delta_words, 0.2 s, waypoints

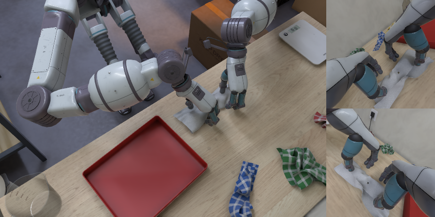R 135 896 505, 4 100 9, 80 2 -59, 61, tips 21 17 153, 30 99 155, 6 99 155. L 237 896 568, -9 100 -1, -31 -1 95, 47, tips 21 -24 154, 30 -92 155, 6 -92 154. Base. Camera 1790, 0 87 50, 100 0 0

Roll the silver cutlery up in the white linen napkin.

R down 6 near 1 open 1t500500500i500500500m500500500 L down 7t500500500i500500500m500500500 B500500500
